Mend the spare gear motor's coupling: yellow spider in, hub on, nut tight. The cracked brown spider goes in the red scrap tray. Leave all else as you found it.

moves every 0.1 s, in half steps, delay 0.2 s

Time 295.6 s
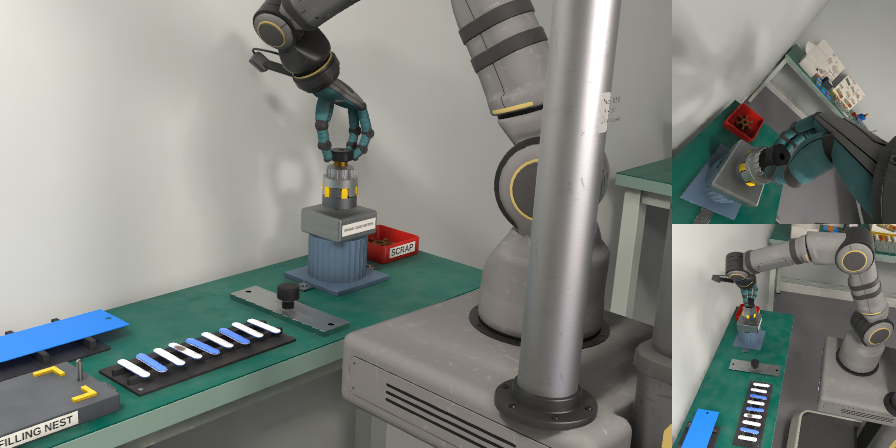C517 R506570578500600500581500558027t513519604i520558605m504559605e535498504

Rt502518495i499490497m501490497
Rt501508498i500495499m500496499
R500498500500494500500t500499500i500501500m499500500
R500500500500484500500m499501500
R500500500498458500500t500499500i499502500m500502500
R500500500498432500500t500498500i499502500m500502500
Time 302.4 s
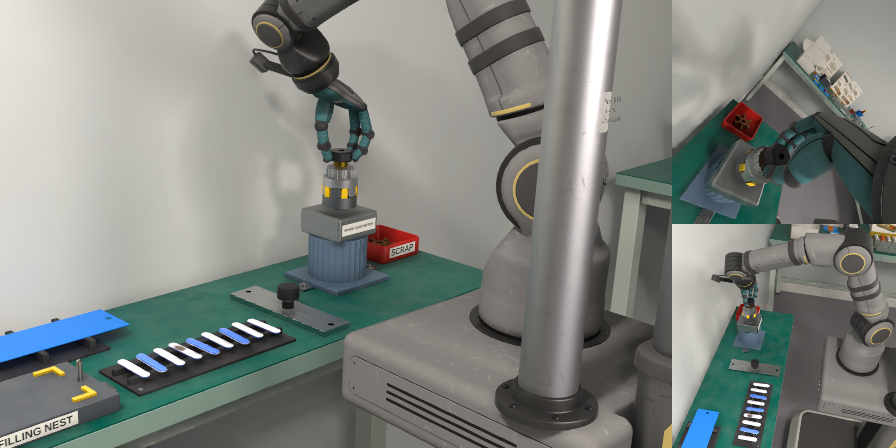C517 R506570578501600500583500556027t514518604i520558606m504558606e533499504

R500498500500460500500t500498500i500502500m500502500
R498498500500432500500t500498500i500502500m500502500
R498500502498400500500t500495500i500507500m500506500
R500500500498380500500t499497500i500505500m501505499
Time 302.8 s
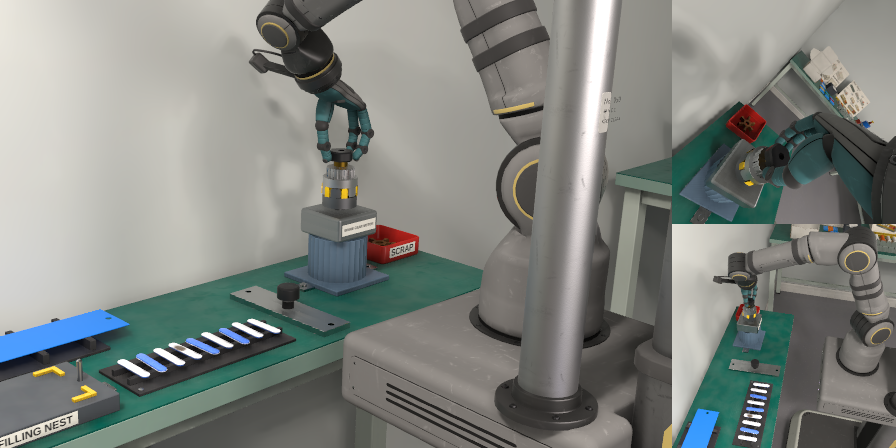C517 R506570578501600500574500567032t514516604i521560606m504561606e535498503

R500500500498370500500t499499500m501503499
R500500496498370502500
R500500498500384502500
R500498500500402502500
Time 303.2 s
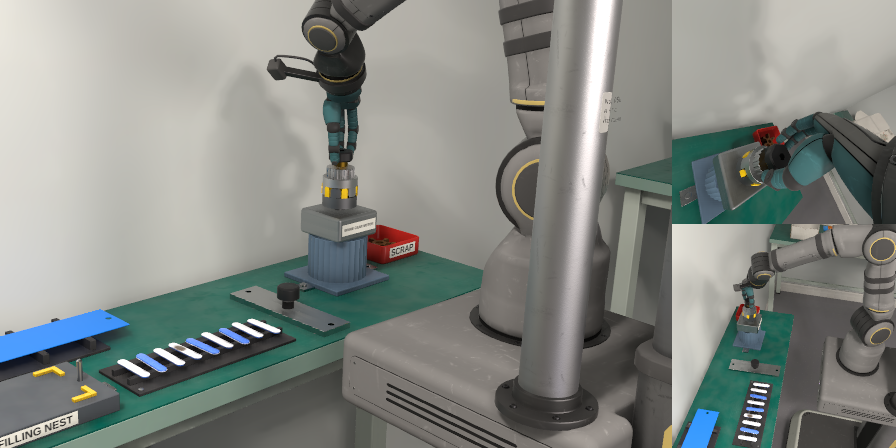C517 R506570578501600499515501599040t513513604i521565606m505565605e549493498

R502498502502416502500
R502498502500422502500
R502498504500422502500
R500498504500422502500
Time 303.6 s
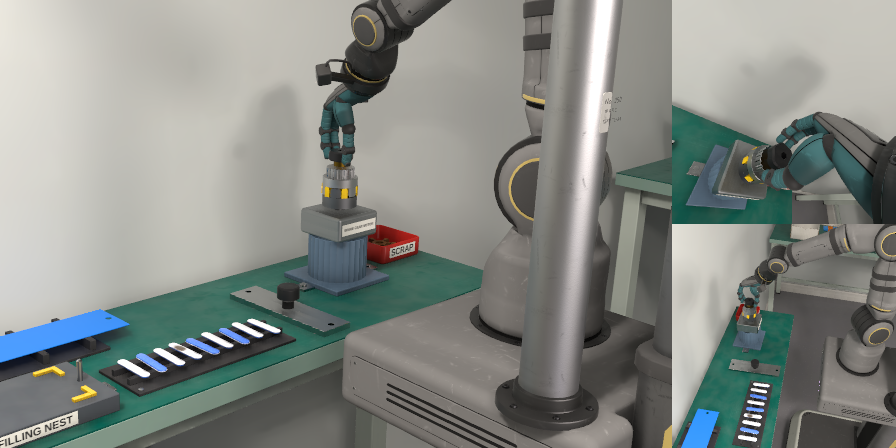C517 R505570577501600499458502591039t513513604i521565606m505565605e558491496

R498498502500420502500
R498498502500408502500
R498496502500388502500
R498496502500370504500
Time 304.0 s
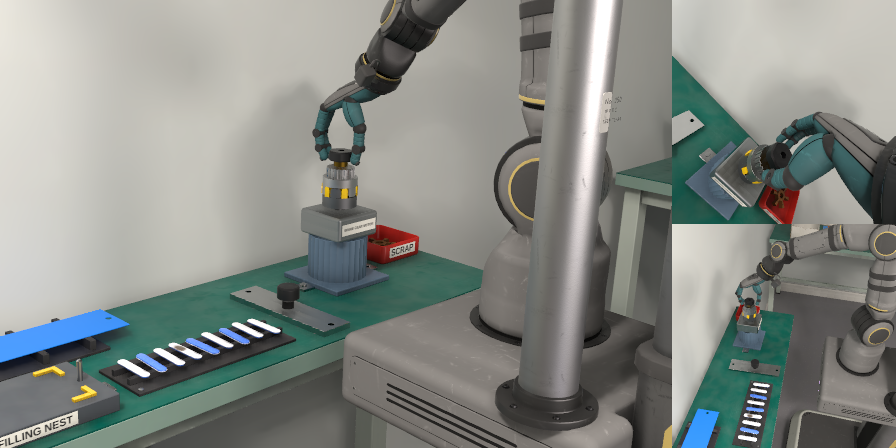C517 R506570577502600499422502563039t513513604i521565606m505565605e556492497

R500498502500362504500
R500500500498358504500e426554598
R502500500498356502500
R502502498496356500500
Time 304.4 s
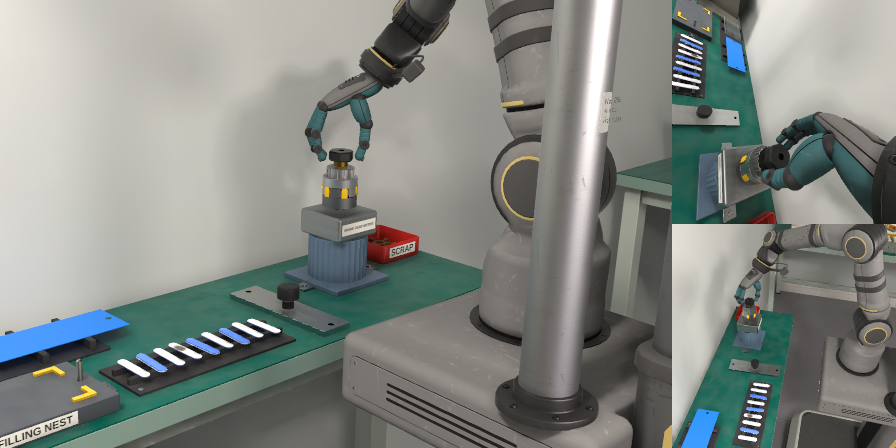C517 R506570577502600501400502494039t513513604i521565606m505565605e546495508

R504502500496356500500
R504502500496384500500
R502502500496428500500
R502500500
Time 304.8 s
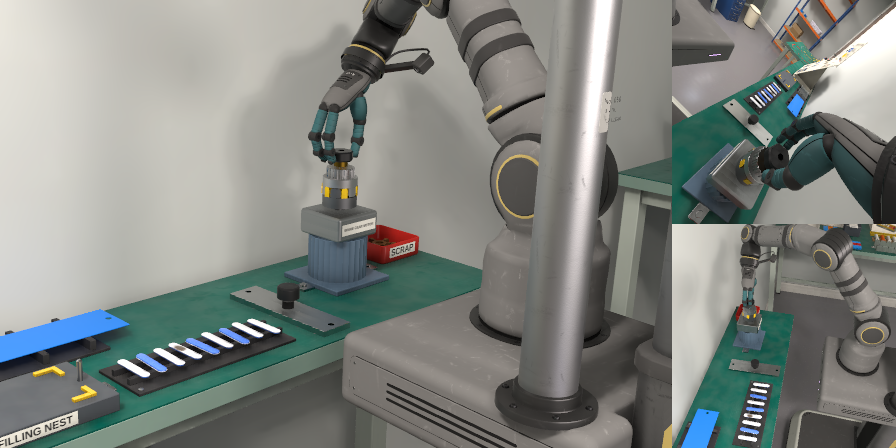C517 R506570577501600501438501422039t513513604i521565606m505565605e536506523

hold
hold
hold
Rt500504500i499496500m500498500
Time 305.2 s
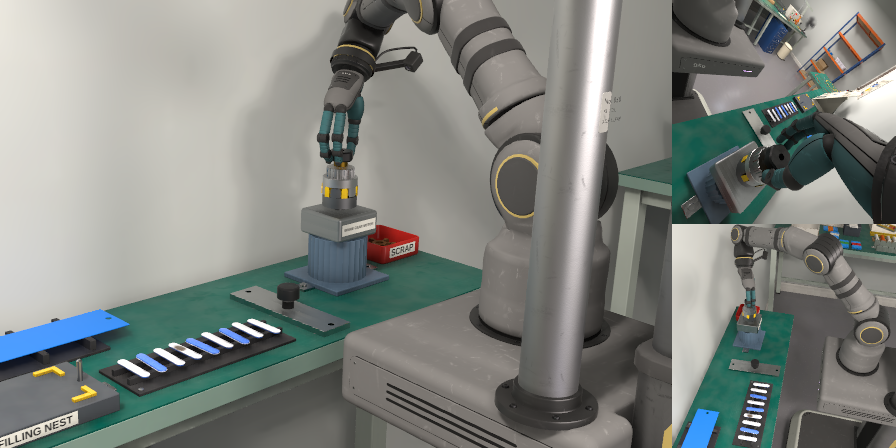C517 R506570577501600499456500410039t513513604i521565606m505565605e534511528

Rt500506500i499494500m500495500
hold
R500500500500502500500t500502500i500494500m500495500
R500500500500508500500t500499500i500494500m500495500
R500500500500516500500t500501500i500499500m500499500
R500500500502540500500t500510498i500497499m500498499e506480480
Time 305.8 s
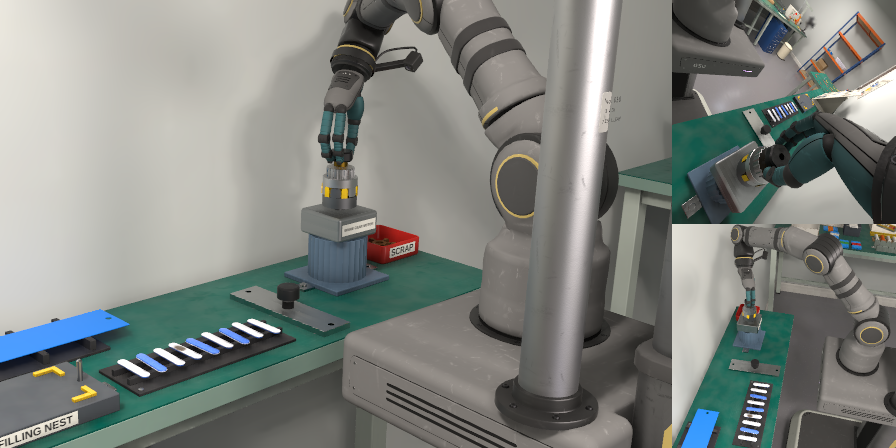C517 R506570577501600499456500410031t513517605i520560606m505561605e534511528

R500500502502568500500t501519496i499494498m500495498
R498498500502600500500t502522494i499490497m500492497
R498498500500622500500m500491497
R498498500500634500500t503521494i498489497m499490497
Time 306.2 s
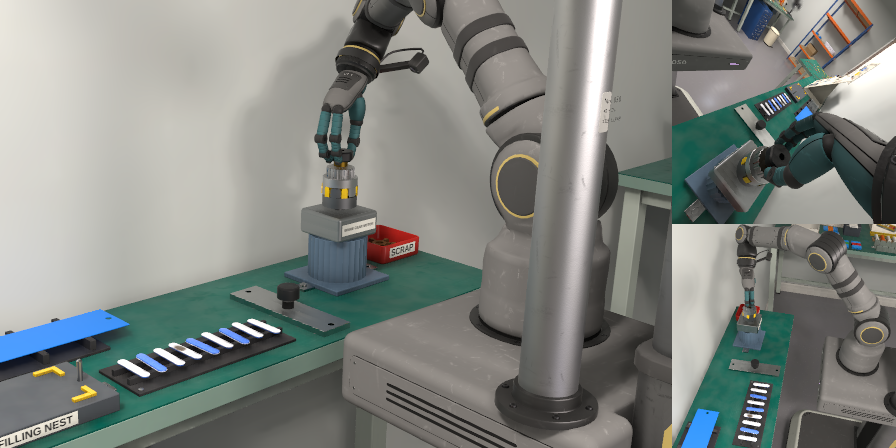C517 R506570577501600500439501421029t512518604i520558606m505560605e535508525

R498498500500640500500
R498498500502642500500
R498498502502638500500
R500498502502622500500
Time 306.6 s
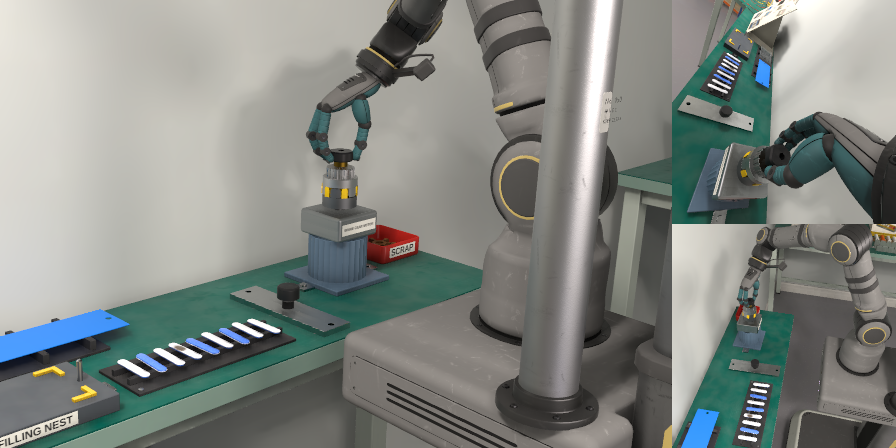C517 R506570577502600500401501484027t513518604i520558605m505559605e543498512

R500498502502604500500
R500498502502590500500
R500498502502582500500
R500498502502578500500
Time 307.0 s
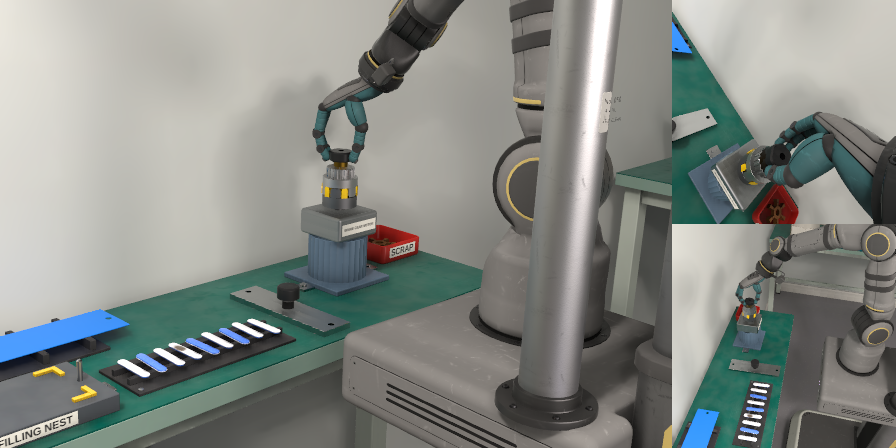C517 R506570577502600499413502549027t512519604i520558605m504559605e554492499

R498498502502576500500
R500498502502578498500
R500498504502590498500
R500498504504602496500
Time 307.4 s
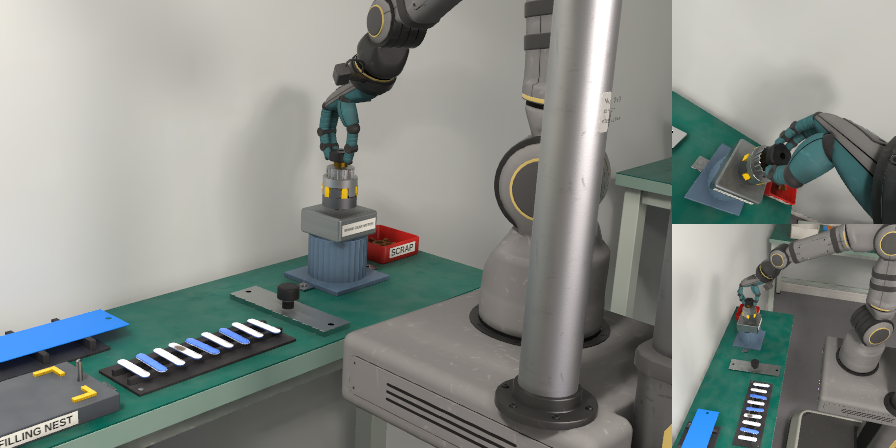C517 R506570577500600498451502587027t512520604i520559605m504560605e558491496

R502498506504618496500
R502498506504630496500
R502496504504638496500e395528530
R504498504504642496500
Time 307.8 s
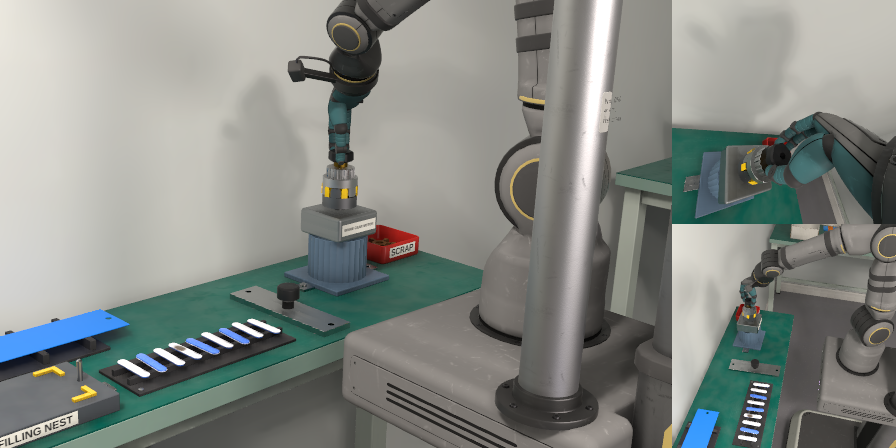C517 R505570577500600498496502600027t512520604i520559605m504560605e553492497

R502498502502616496500
R502498502502572498500
R502498500500532498500
hold
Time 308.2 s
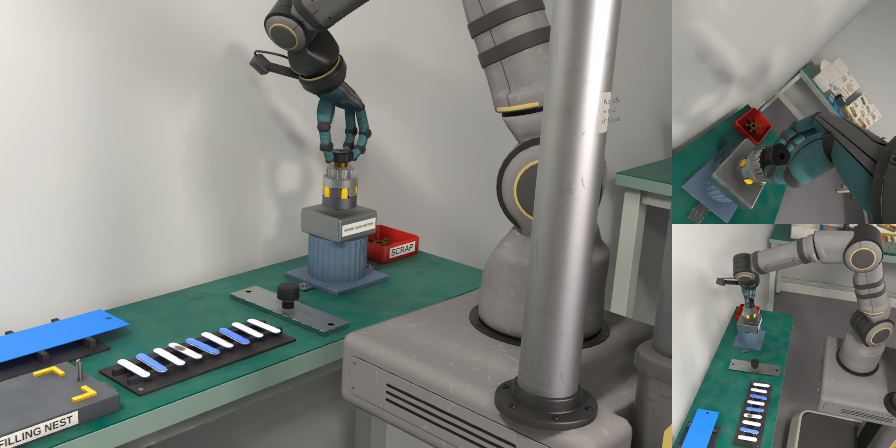C517 R506570578500600500574500567027t513519604i520558605m504559605e536497502

hold
hold
Rt501515497i499491498m501493498
R502498502500498500500t500505499i500497499m500497499
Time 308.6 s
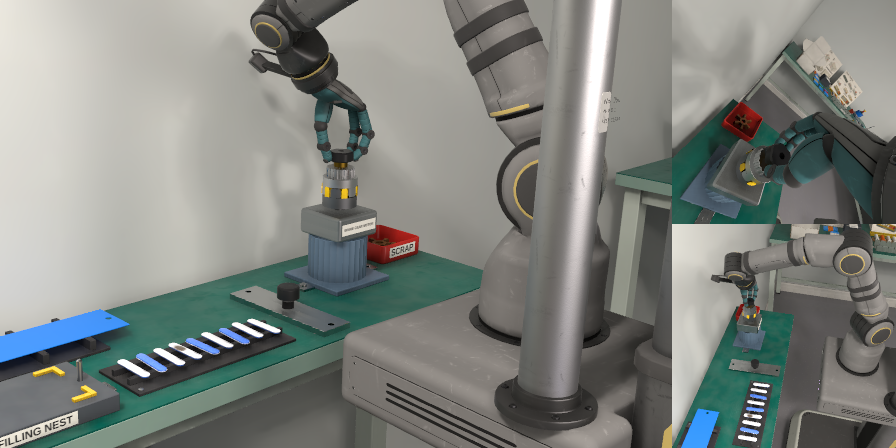C517 R506570578501600500583499556027t513519604i520558605m504559605e533499504

R502498502500494500500t500499500i500501500m500501500
R500500502500484500500t500499500i500502500
R500500500500460500500t500499500i500502500m500502500
R500500500500432500500t500499500i500503500m500503500
R500500500498400500500t499496500i500505500m500505500
